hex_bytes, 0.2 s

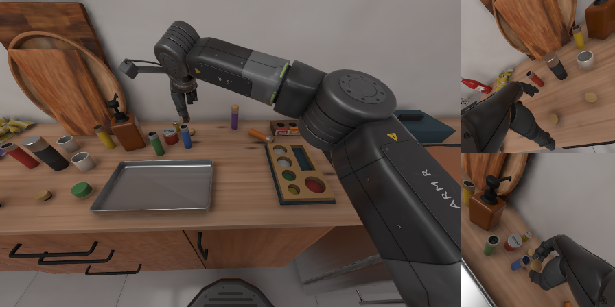R -149 263 440, 1 100 0, -37 1 93, 22, tips 15 27 124, 24 64 125, 6 65 125, -10 43 56, -22 42 51. L -649 304 202, 0 100 -1, 25 -1 -97, 96, tips 15 12 123, 24 -105 124, 6 -106 125, -10 -40 67, -21 -39 60. Base. Head 0 37. Camera 412, 0 70 71, 100 0 0

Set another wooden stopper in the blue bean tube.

84F8927F380A81C7EBEC4800800800800800800800800800800800800800800800800800800800800800000800800800800800800800800800800800800800800800800800800800800
